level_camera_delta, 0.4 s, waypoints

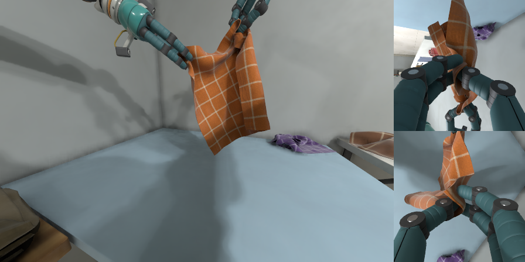R 104 -158 372, -45 88 13, -37 -31 88, 0, tips 0 -5 146, 12 5 147, -12 3 147. L -31 -83 346, 80 59 13, -8 -10 99, 0, tips 0 0 144, 12 -4 146, -12 -6 147. Base. Head -5 15. Camera 188, 0 26 97, 100 0 0

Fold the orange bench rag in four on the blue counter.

R506527499483508528500t500529481i500476487m500476486 L480460501503494533500t500473482i500523487m500524486 B500500500
